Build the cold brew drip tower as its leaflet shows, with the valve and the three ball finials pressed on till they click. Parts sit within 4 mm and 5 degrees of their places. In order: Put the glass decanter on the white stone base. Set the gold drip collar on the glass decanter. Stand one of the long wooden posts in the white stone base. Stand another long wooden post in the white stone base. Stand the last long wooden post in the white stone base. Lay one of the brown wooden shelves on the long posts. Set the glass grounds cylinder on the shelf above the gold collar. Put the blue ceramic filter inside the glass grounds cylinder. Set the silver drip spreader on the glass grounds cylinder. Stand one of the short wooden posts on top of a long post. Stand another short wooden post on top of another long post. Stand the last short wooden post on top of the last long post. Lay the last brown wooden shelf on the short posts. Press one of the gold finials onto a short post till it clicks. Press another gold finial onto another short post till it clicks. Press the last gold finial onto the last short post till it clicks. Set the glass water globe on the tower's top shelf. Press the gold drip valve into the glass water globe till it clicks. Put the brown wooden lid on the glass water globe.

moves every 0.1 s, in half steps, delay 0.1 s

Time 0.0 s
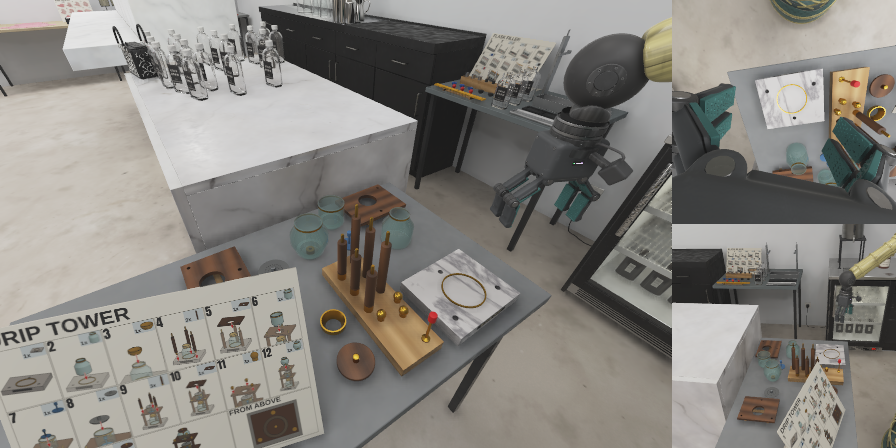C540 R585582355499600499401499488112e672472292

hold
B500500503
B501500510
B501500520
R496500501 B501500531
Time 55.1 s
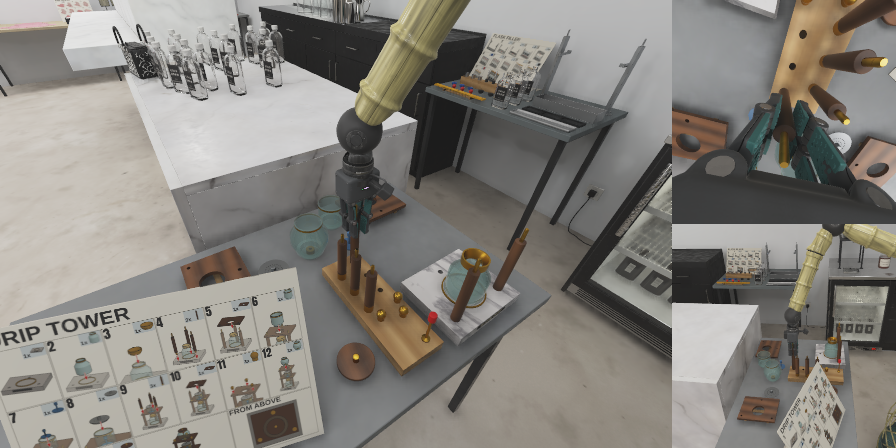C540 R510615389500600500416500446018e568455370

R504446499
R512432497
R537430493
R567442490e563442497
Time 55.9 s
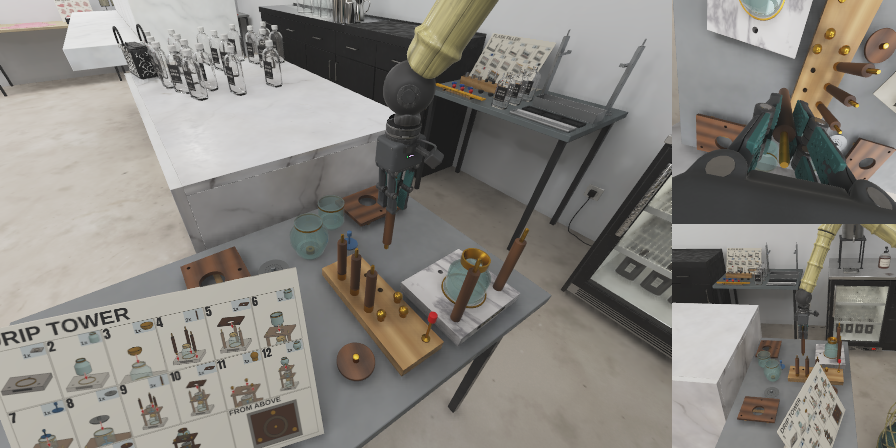C540 R535596386499600500416499446018e589432367

R607510484e539480499
R605516485e528484497
R591526486e510496500
R569534489e495508503
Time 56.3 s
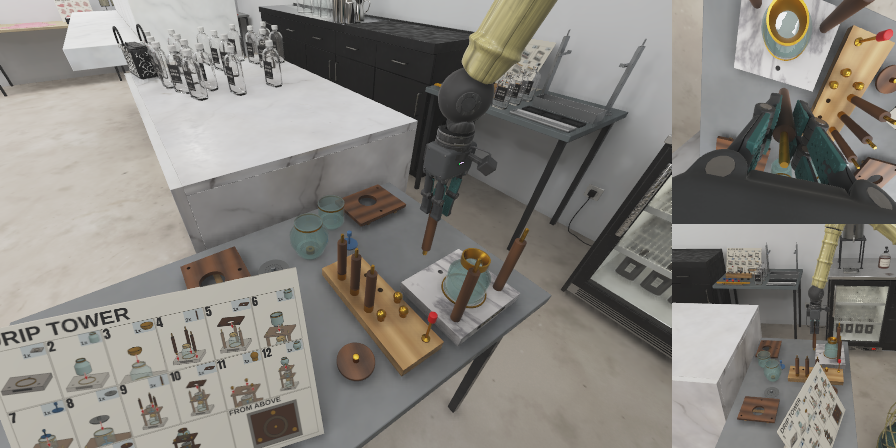C540 R555599382499600500416499446018e595429366

R542534494e483516506
R517528496e479518505
R506516499
hold
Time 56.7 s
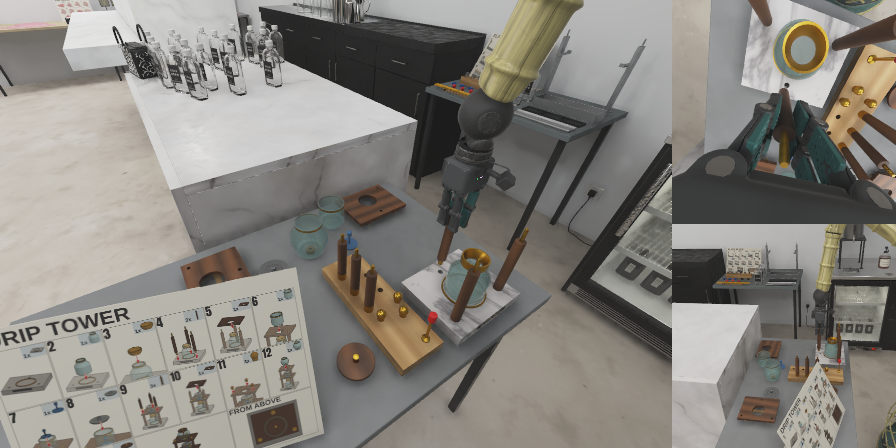C540 R563606381500600500416500446018e593432367

hold
hold
hold
R499500496
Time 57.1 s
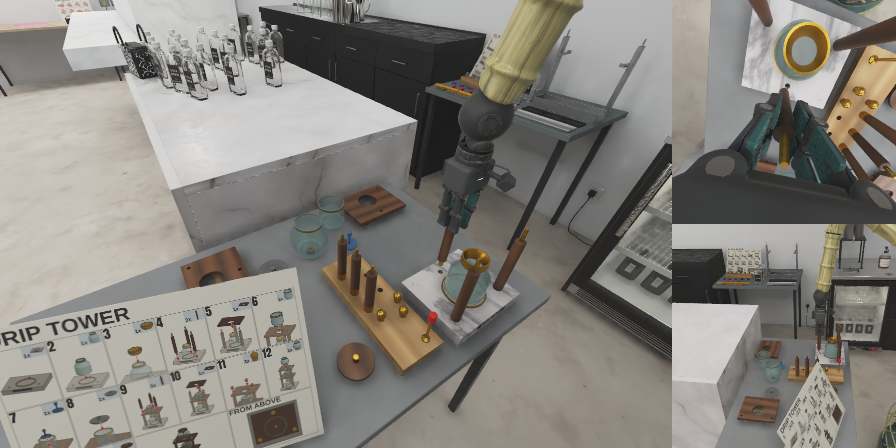C540 R563606381500600500416500446018e592432368

R500502492
R500504490
R500506490
R500506490
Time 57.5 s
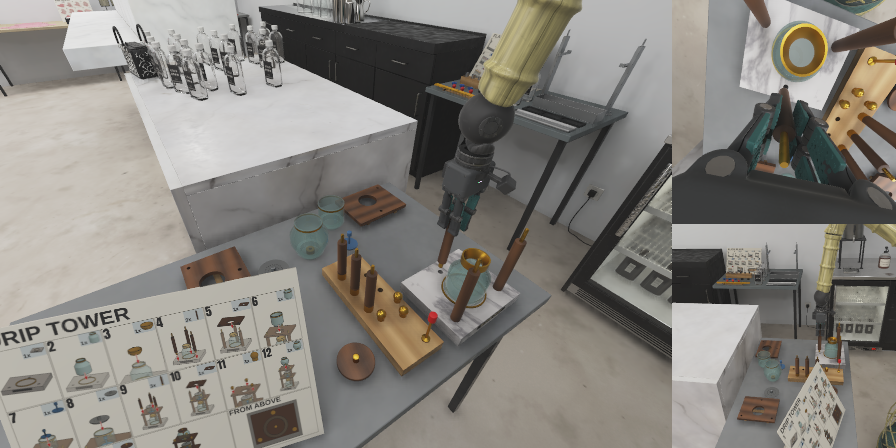C540 R563607380500600500416500446018e589433367

R500506492
R501508494
R501508496
R500510498
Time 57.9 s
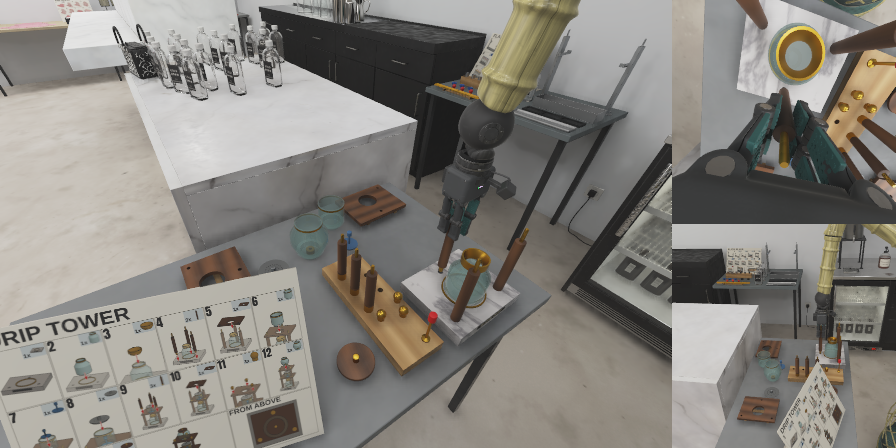C540 R563609379500600500416500446018e586433366

R500510498
R500510498
R500510498
R500510498
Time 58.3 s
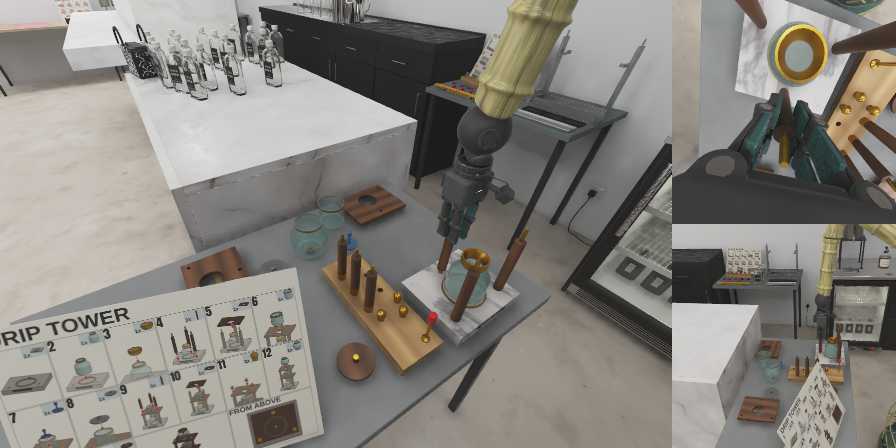C540 R563611378500600500416500446018e584435367

R500510498
R500510498
R498508500
R498508500
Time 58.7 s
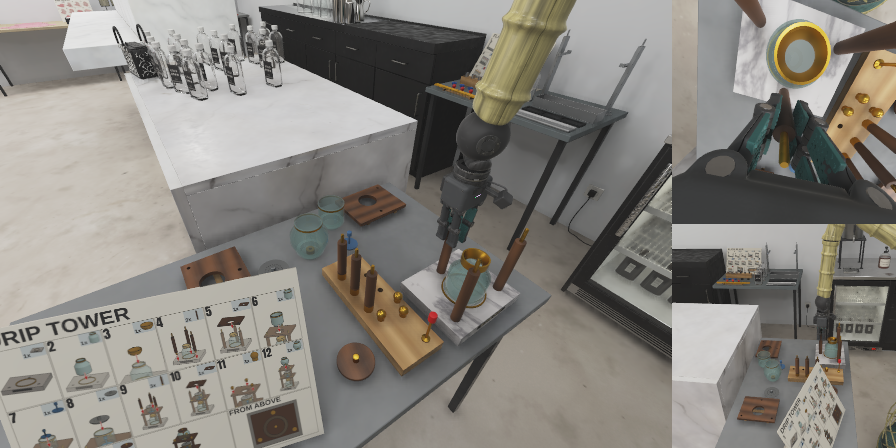C540 R563614378500600500416500446018e581437367

R500508498
hold
R500498498
hold
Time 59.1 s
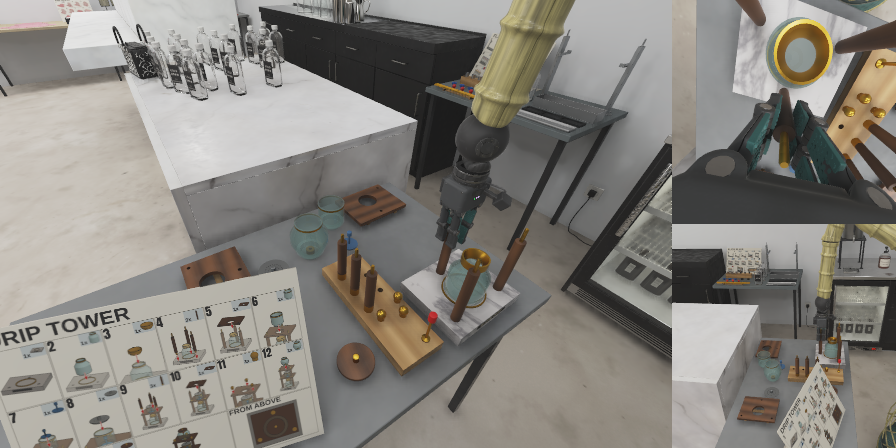C540 R563615378500600500416500446018e580438367

hold
hold
hold
hold
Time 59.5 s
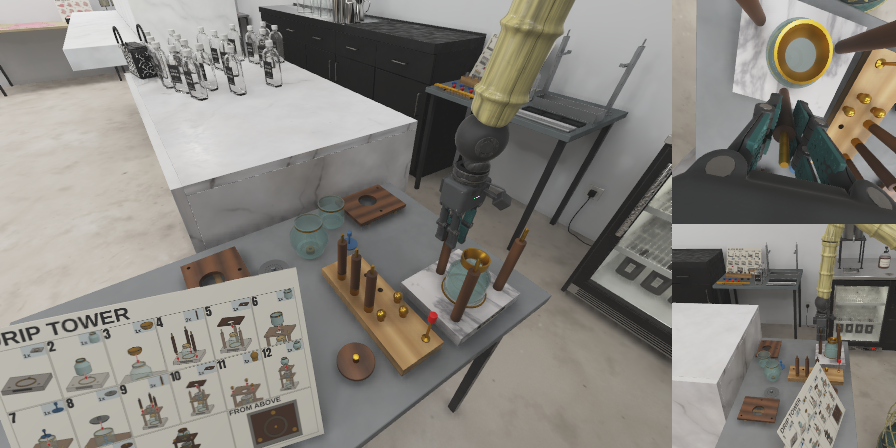C540 R563615379500600500416500446018e580438367

R500500498500500500514
hold
hold
hold
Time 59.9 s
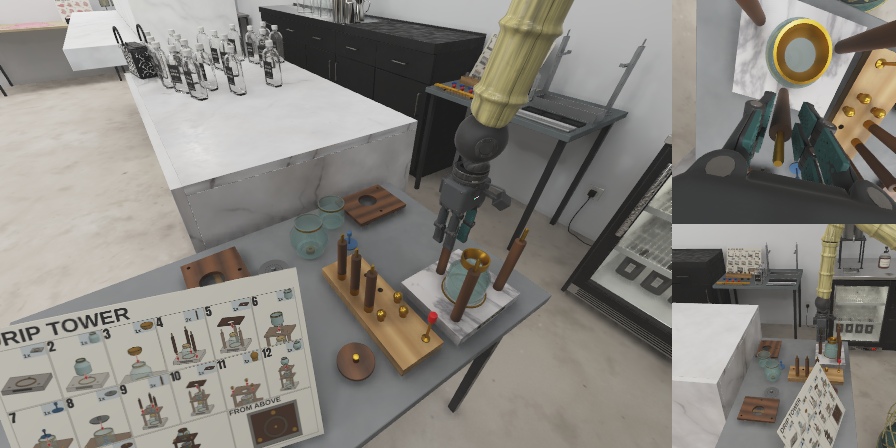C540 R563615378500600500416500446032e580438367

hold
hold
hold
hold
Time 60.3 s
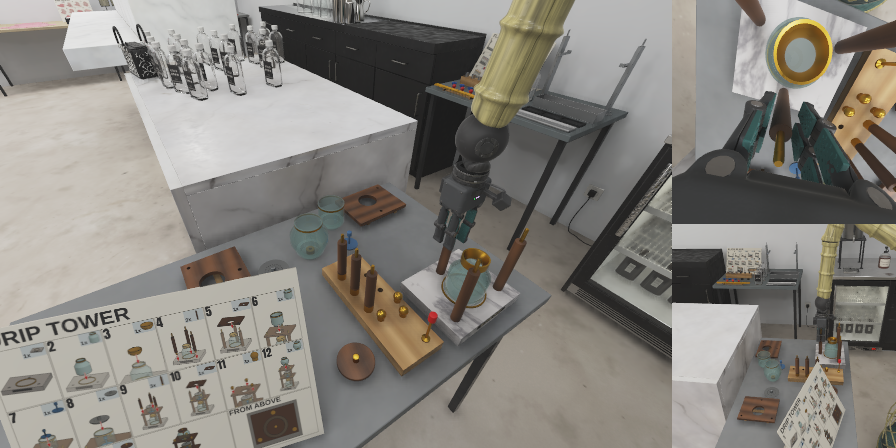C540 R563615378500600500416500446032e580438367

hold
hold
R500486498
R500466498
R500438500
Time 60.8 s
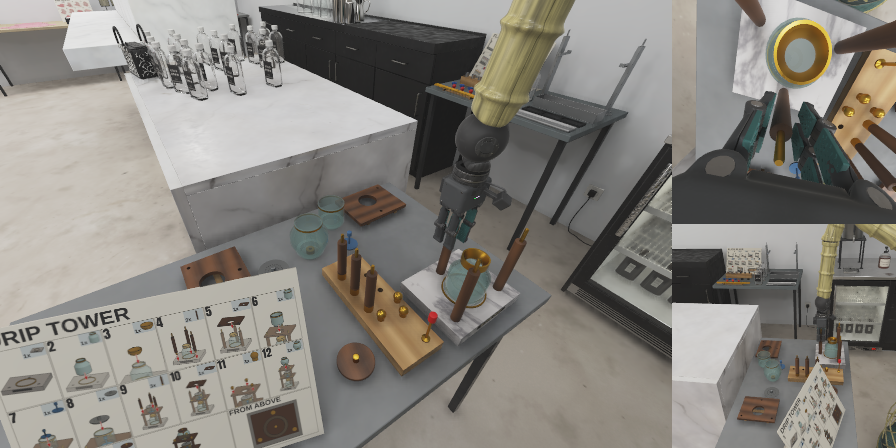C540 R563614378500600500416500446032e581437367

R502418500
R500408498
R491410496e584442480
R466430494500504498500e547460480
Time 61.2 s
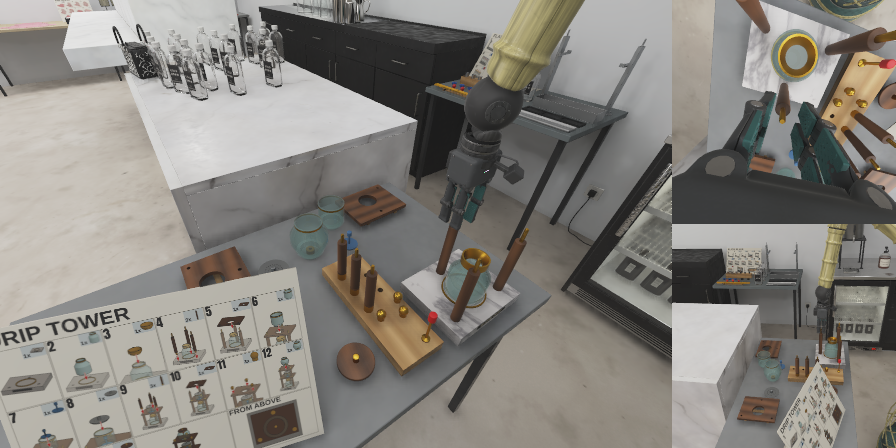C540 R563597378500600500416500446032e595425363

R438456490500510500540
R412482486500520500540
R397500484500528500540
R395510482500532500540
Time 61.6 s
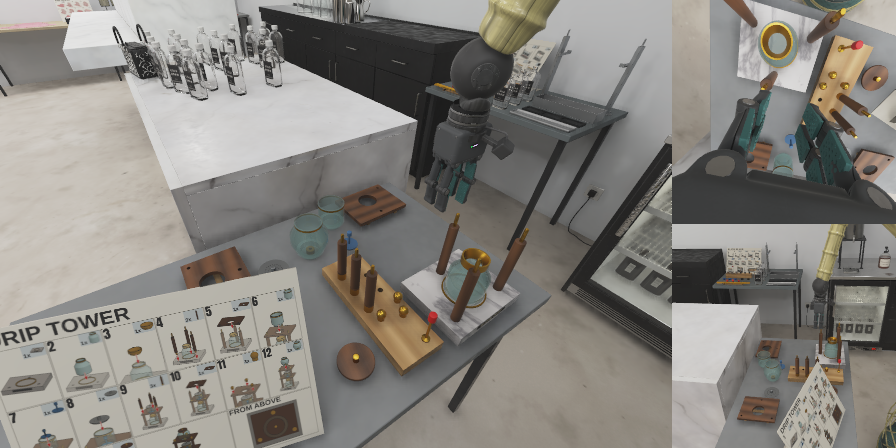C540 R551587377500600500412500453056e595419358

R397516482498534500500e417526487
R399520483499536502500e421530486
R400524485500536502500e417532481
R399526483500536502500
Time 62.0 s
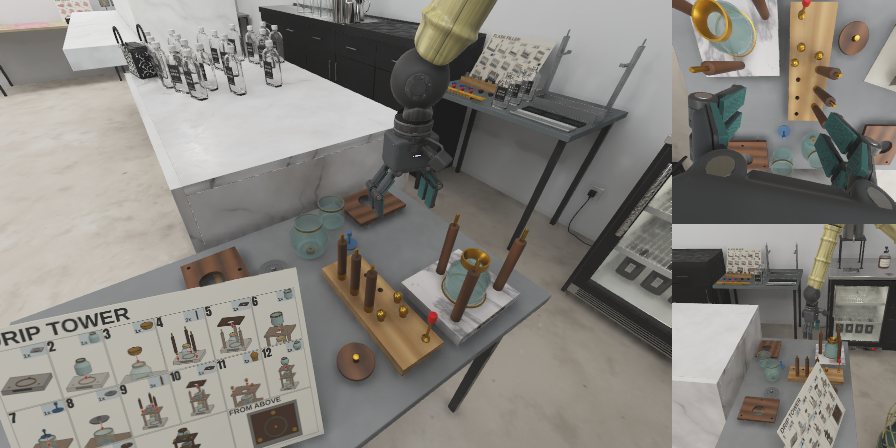C540 R526591373501600500402501481096e571426353

R399526482500536502500
R399528483500536502500
R402530485500536502500
R402532485501536504500
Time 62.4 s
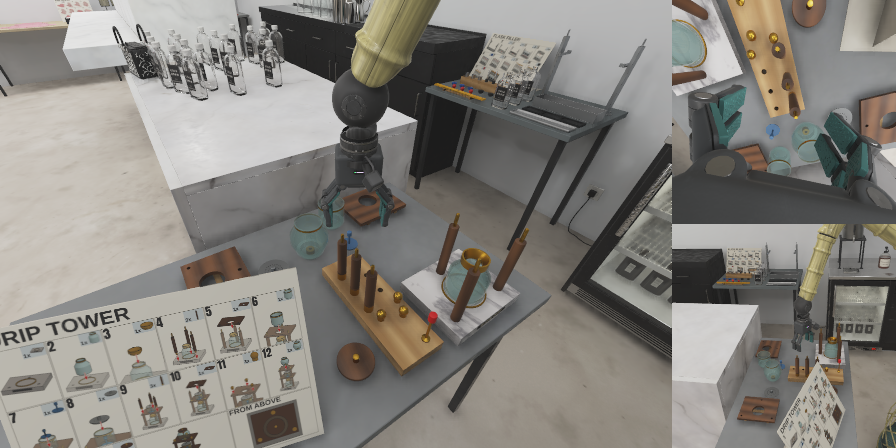C540 R503597370501600500400501509096e552434347

R402532485501536504500e430548474
R404534484500534502500e434552473
R404534484500534502500e432554467
R404536484500536502500e434558465
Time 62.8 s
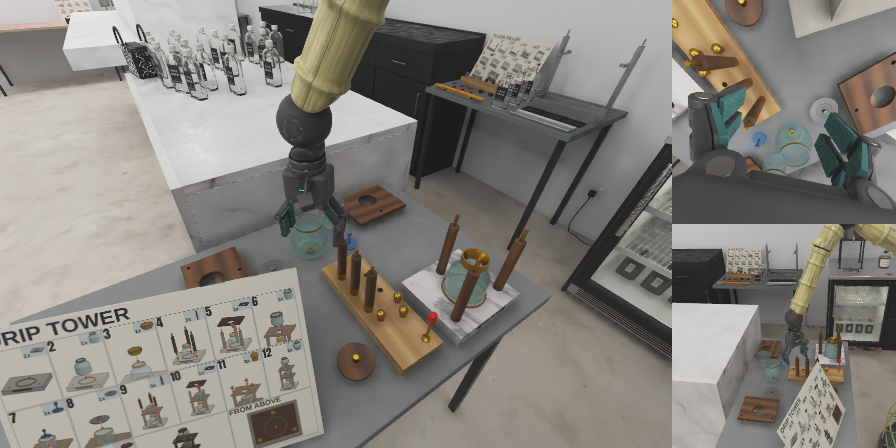C540 R484603367501600500405501532096e540442342

R404538484500536502500e436560464
R405540484502536501500e438566464
R406540486502536501500e441568461
R408544485501536504500
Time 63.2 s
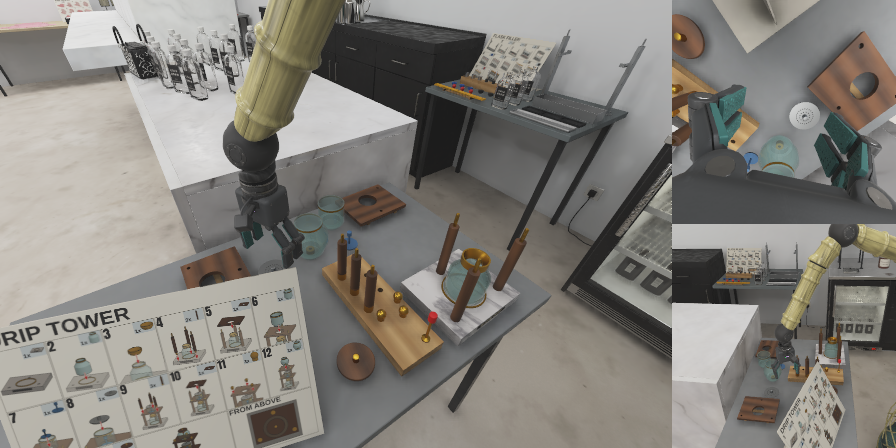C540 R461613364501600500420501560096e522460332

R408546485501536504500
R410550485500534502500
R412552486502530501500
R425556489502520501500
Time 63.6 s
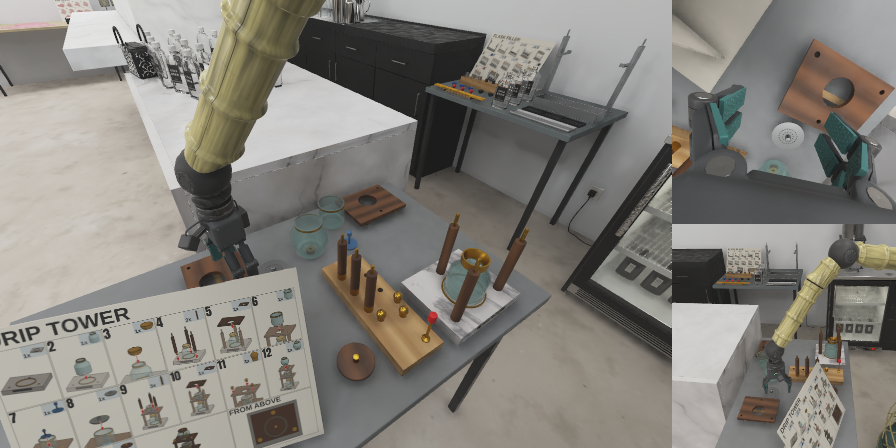C540 R443622361501600499437501578096e514475325

R442554491500512502500
R466544496501506504500
R486530501
R497514503502500501500
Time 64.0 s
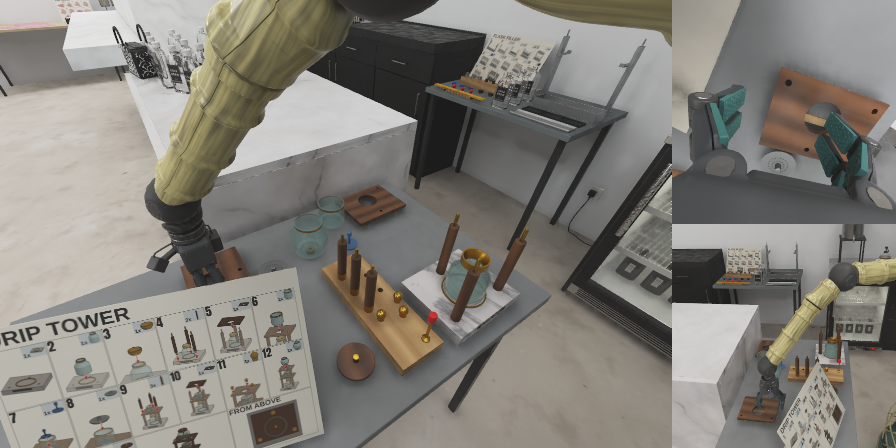C540 R430633359501600499446501584096e508493320

hold
hold
hold
hold
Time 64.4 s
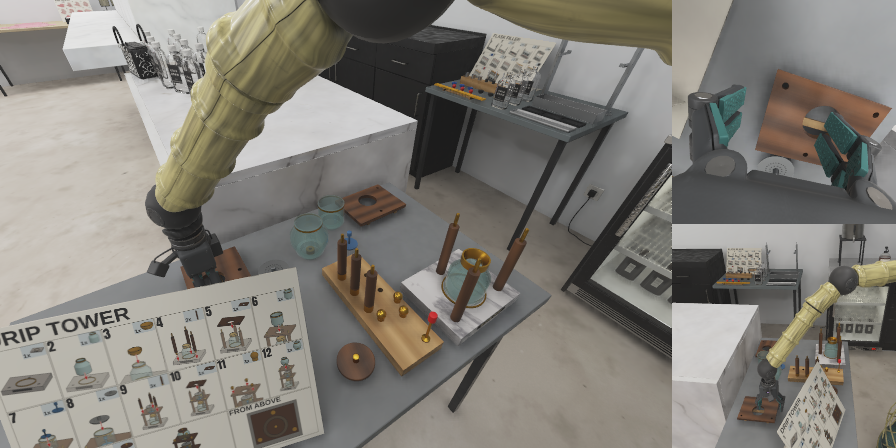C540 R429635360500600500446500584096e508496320

hold
R502500500
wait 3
R501508504
R503520505500502500500
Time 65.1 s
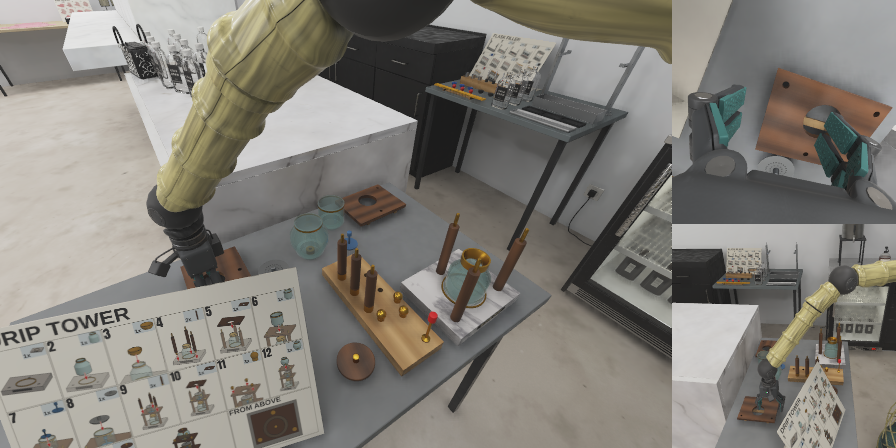C540 R429635360500600500446500584096e508496320

R506536509
R505540511500502500500
R504532509
R501518504
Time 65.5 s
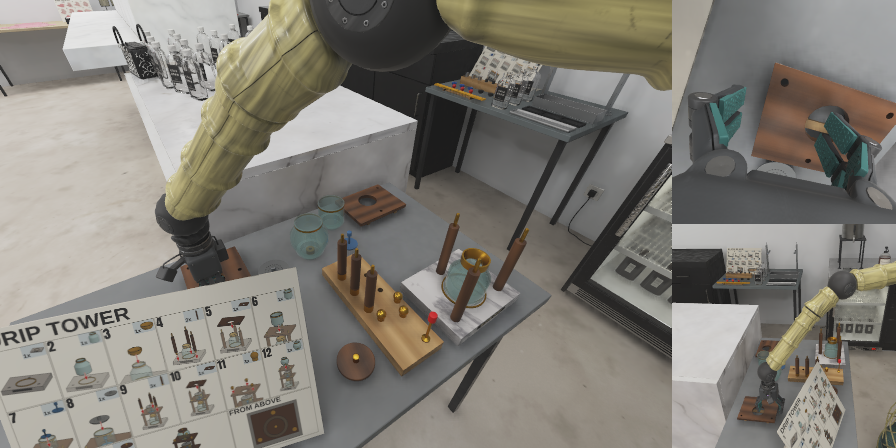C540 R431643362501600500448500585096e508504321

R500514500
R500514500
R500508500
hold
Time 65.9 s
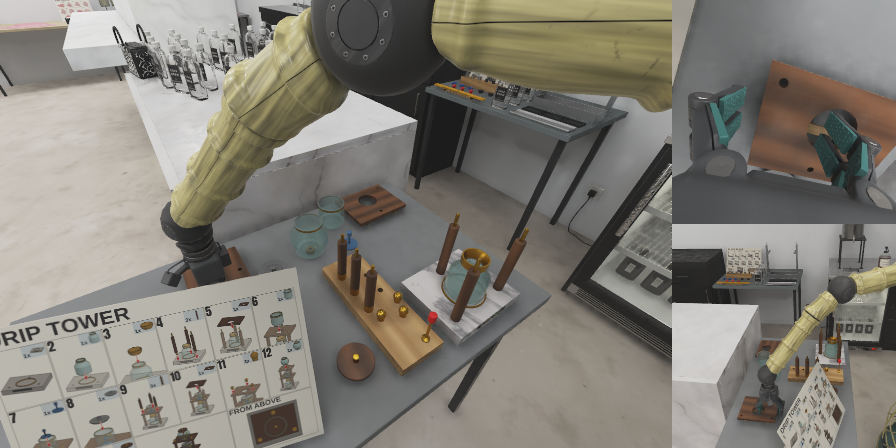C540 R431646362500600500448500585096e508506321

R502500500500500500460
R500500500500500500460
R500500500500500500460
R500500500500500500460
